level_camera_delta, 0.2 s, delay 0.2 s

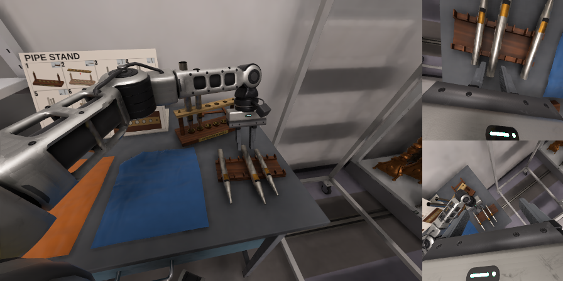R 223 -86 251, 17 82 54, 95 0 -30, 110. L 112 325 362, 7 96 -27, -99 5 -9, 30. Base. Camera 1193, 0 64 77, 100 0 0

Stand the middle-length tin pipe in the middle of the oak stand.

R500500500 L502524493500500500500 B500500500
